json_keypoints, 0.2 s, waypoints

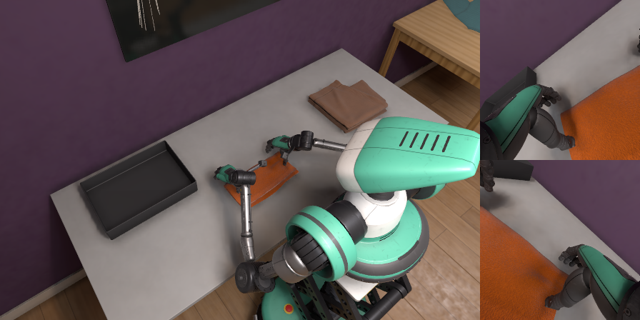R 516 -104 26, 5 5 -100, 99 12 6, 81, tips 15 -1 124, 21 94 125, 4 94 125, -13 95 122, -28 96 106. L 515 144 52, 6 -4 -100, -100 -1 -6, 81, tips 15 1 124, 21 -94 126, 4 -94 125, -13 -95 122, -28 -96 106. Base. Camera -147 599 1279, 48 -36 -80, -61 -79 0
{"right": {"points": [510.3, -109.5, 145.9, 466.6, -109.9, 23.4, 566.3, -98.2, 29.0], "thumb": [14.5, -1.4, 124.4], "index": [21.0, 94.0, 125.3], "middle": [3.8, 94.2, 125.5], "ring": [-12.7, 94.6, 121.6], "little": [-28.0, 95.9, 106.5]}, "left": {"points": [508.5, 148.7, 171.7, 465.2, 144.0, 49.1, 565.6, 144.7, 54.9], "thumb": [14.9, 1.2, 124.0], "index": [20.8, -94.3, 125.7], "middle": [4.0, -94.4, 125.1], "ring": [-12.6, -94.8, 121.7], "little": [-27.7, -95.7, 106.5]}, "base": [0.0, 0.0, 0.000]}

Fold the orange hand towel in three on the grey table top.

{"right": {"points": [510.0, -109.6, 150.5, 468.0, -109.7, 27.9, 565.1, -98.3, 33.8], "thumb": [14.6, 1.4, 124.4], "index": [21.0, 94.3, 125.3], "middle": [3.8, 93.9, 125.4], "ring": [-12.6, 95.0, 122.0], "little": [-28.0, 96.2, 107.2]}, "left": {"points": [508.8, 148.7, 183.6, 465.0, 144.1, 61.1, 566.1, 144.7, 66.7], "thumb": [14.8, 1.4, 123.9], "index": [20.7, -93.8, 125.7], "middle": [4.0, -94.6, 125.1], "ring": [-12.5, -95.2, 121.4], "little": [-27.7, -95.9, 106.4]}, "base": [0.2, -0.1, 0.000]}
